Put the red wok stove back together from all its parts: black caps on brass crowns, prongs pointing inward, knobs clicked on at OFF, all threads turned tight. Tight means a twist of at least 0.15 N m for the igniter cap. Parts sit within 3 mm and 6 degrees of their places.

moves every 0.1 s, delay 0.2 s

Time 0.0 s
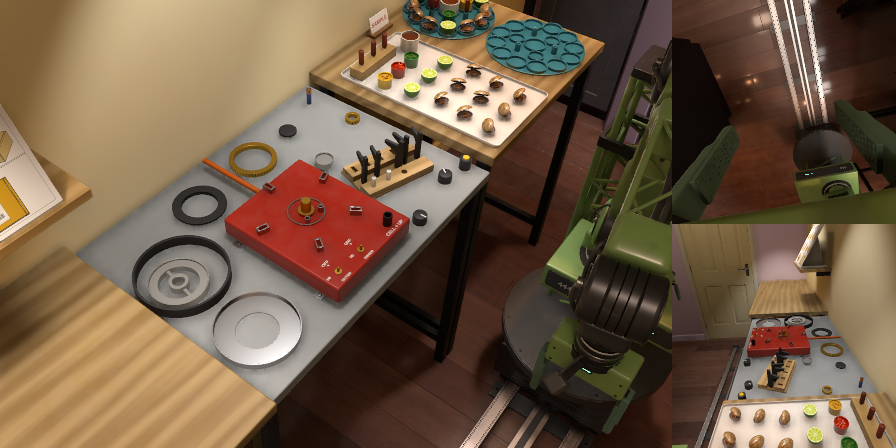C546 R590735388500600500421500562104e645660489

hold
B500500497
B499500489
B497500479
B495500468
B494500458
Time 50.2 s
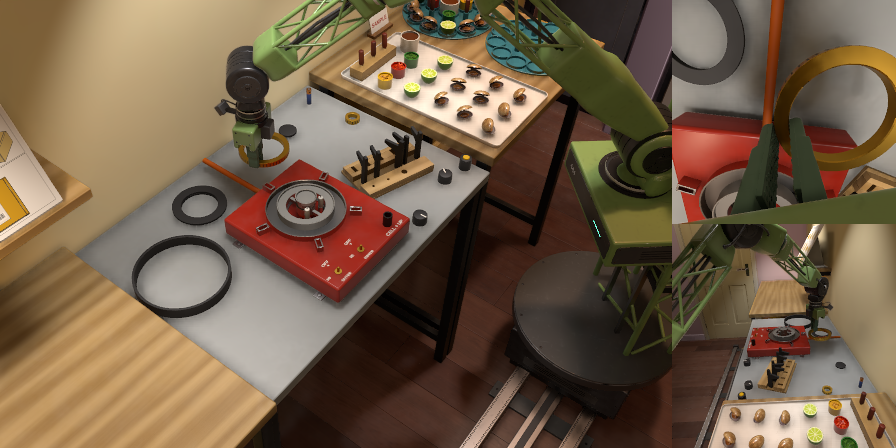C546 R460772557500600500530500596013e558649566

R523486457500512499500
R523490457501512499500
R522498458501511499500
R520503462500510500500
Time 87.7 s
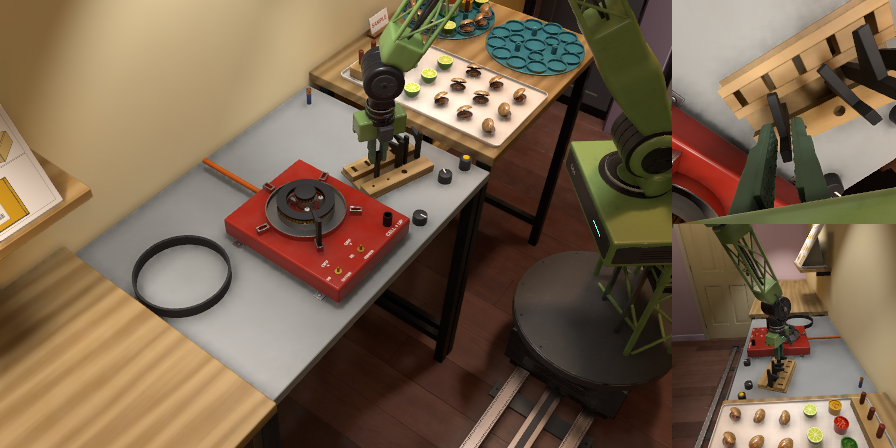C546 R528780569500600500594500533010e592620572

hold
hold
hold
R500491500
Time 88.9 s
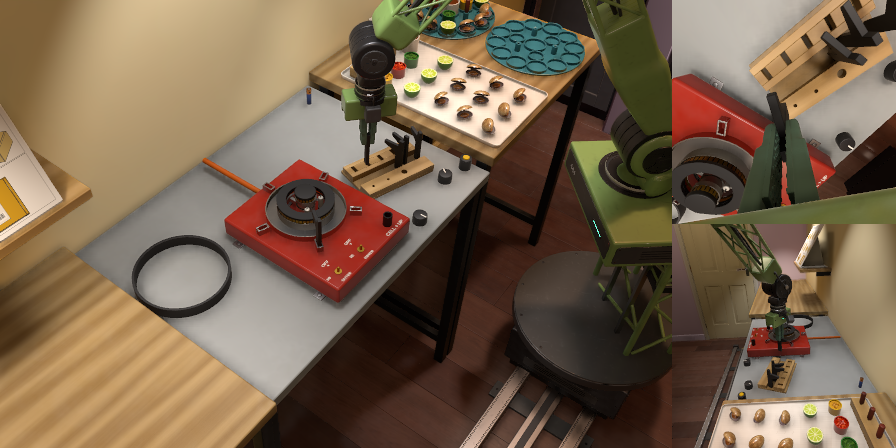C546 R520760563500600500599500516007e601615570

R471484474500518500500
R471487475500517500500
R471488475500517500500
R471489475500518501500
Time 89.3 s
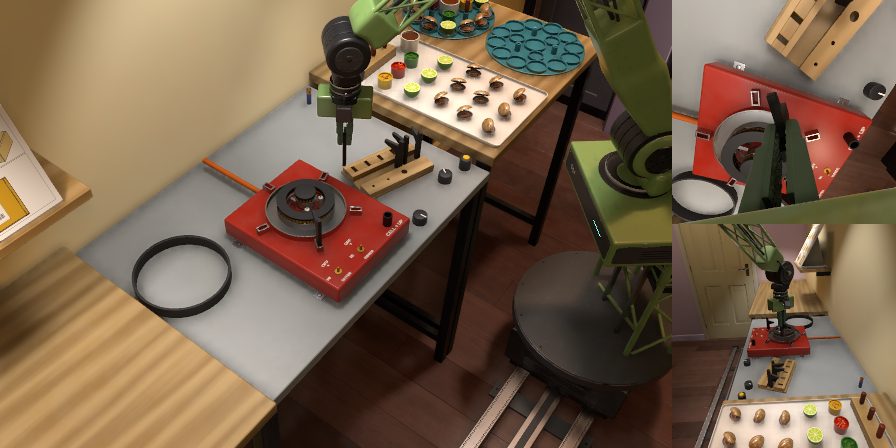C546 R507752551500600500599500489007e598617565

R471492474500518501500
R472493474500517500500
R472495475499517500500
R471498475499517500500
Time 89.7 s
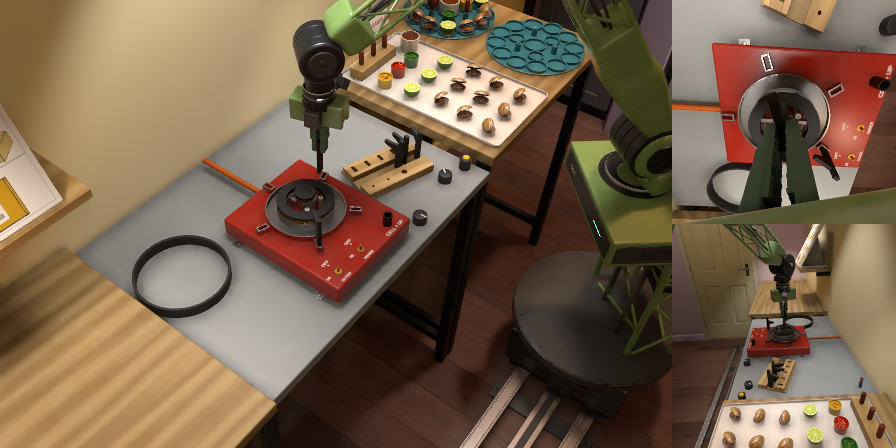C546 R494748540500600500593500463007e591622559

R471500475500518500500
R471503475500518501500
R472505475500517501500
R472511475500517500500
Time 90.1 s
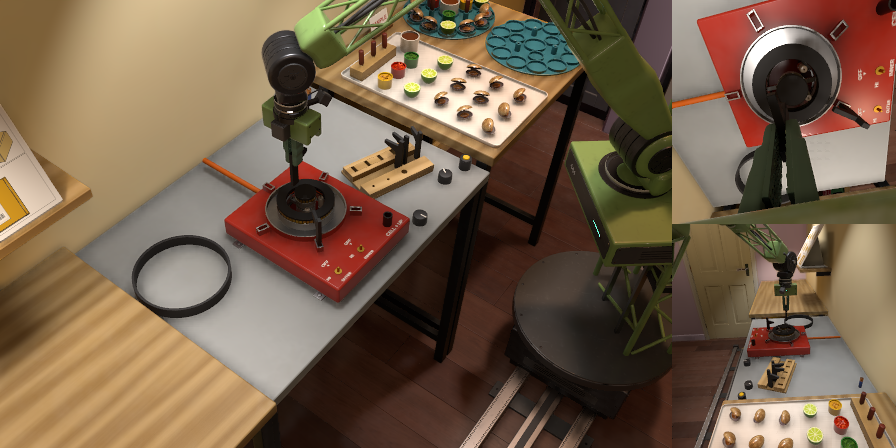C546 R481747529501600500579499439007e582629553

R473519476500516500500
R479525481500513501500
R485528487500509501500
R492524493500505500500
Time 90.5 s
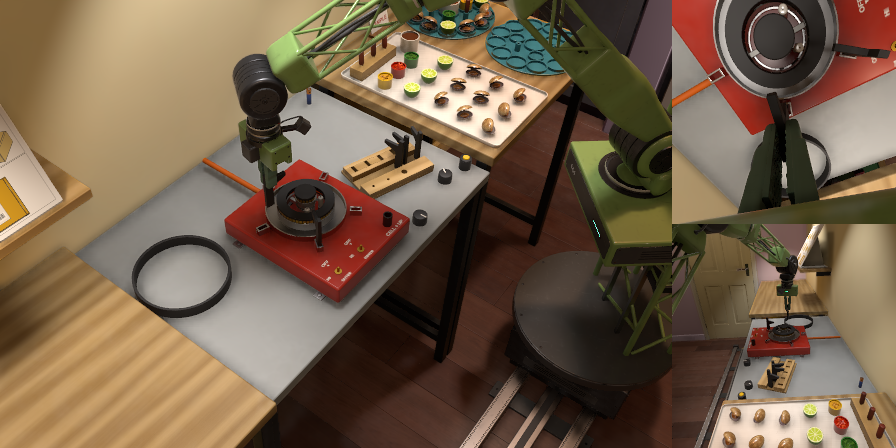C546 R469753518501600500561500421007e571640546

R497517497
R500506500
R500502501
hold
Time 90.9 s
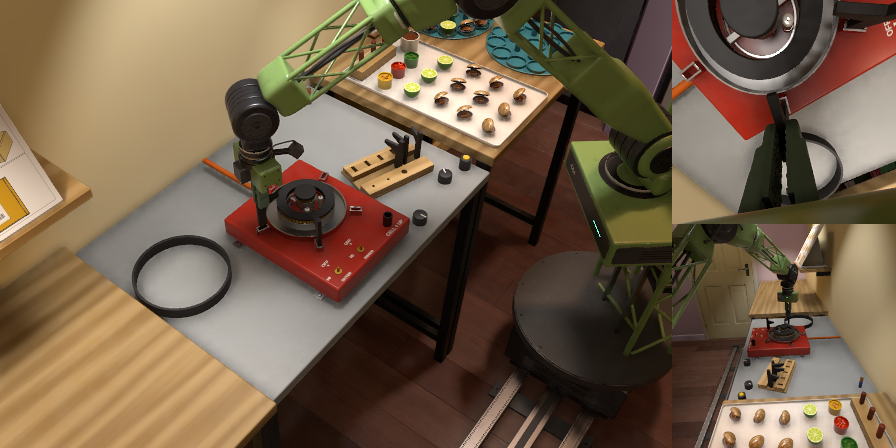C546 R466763515500600500556500417007e565646543

hold
R500504500
R500509500499500501500
R500511500
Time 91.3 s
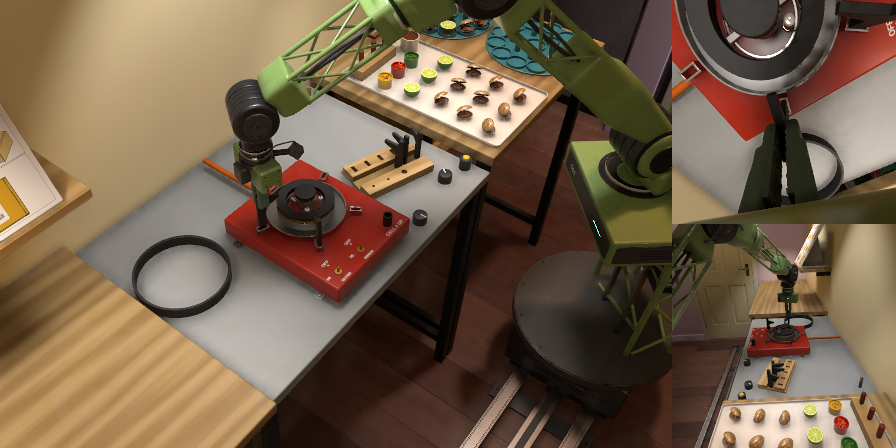C546 R466763515500600500556500417007e565647543

R500509500500500500500
R500507500
R500505500
hold
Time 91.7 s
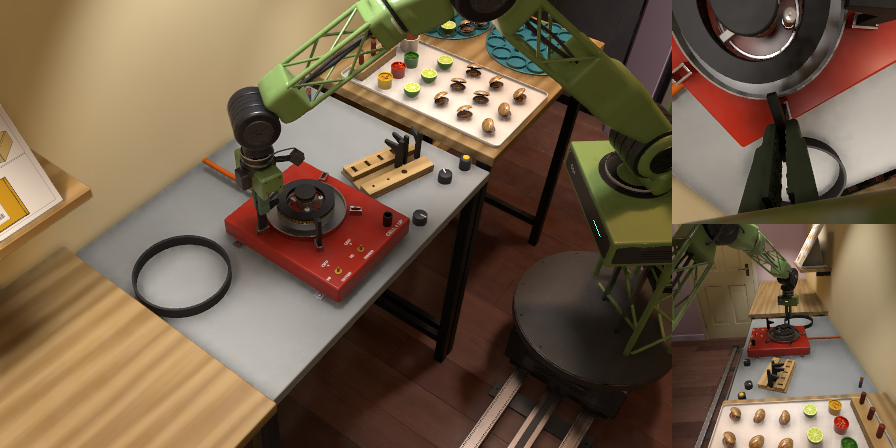C546 R466768515500600500556500417007e563648543

hold
hold
R500500500500500500512
hold
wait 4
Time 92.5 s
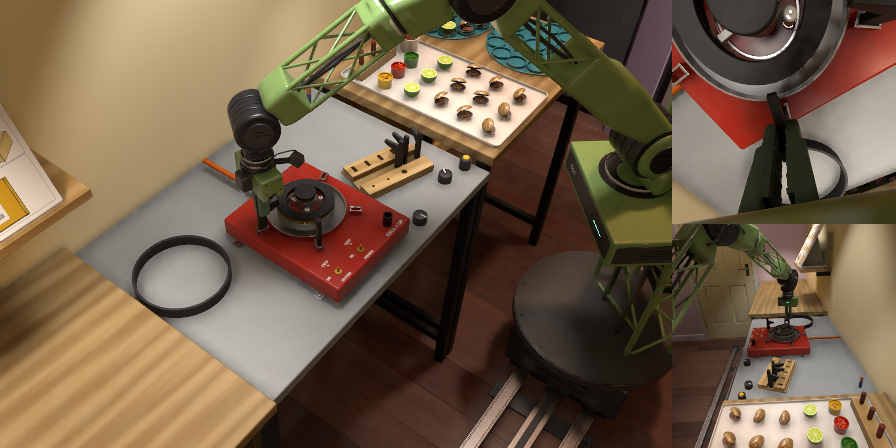C546 R466769515500600500556500417007e563648543

hold
hold
hold
hold
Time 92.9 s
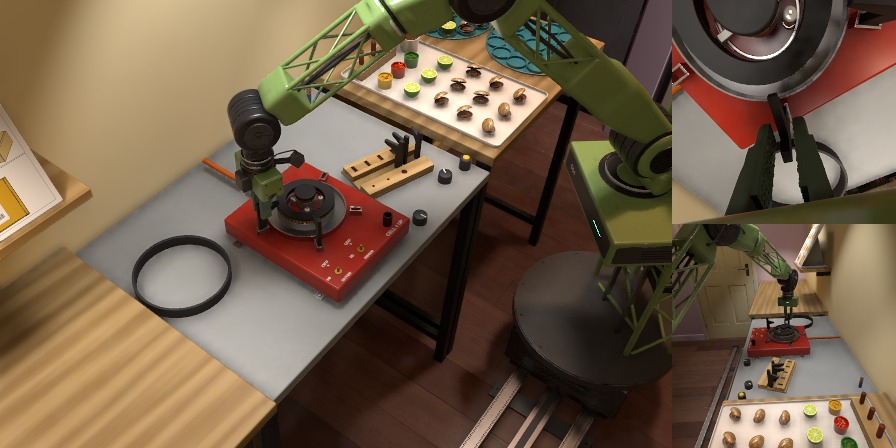C546 R466769515500600500556500417019e563648543

hold
hold
hold
hold
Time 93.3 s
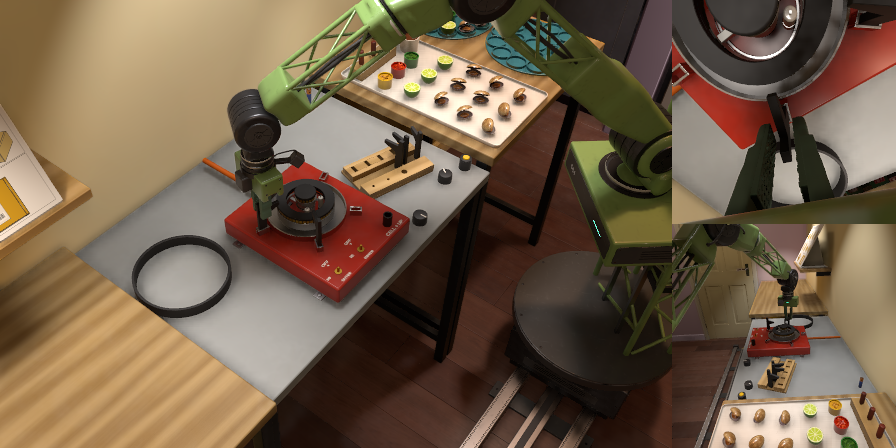C546 R466769515500600500556500417019e563648543

R500492500
R500483501
R503476503
R508475507
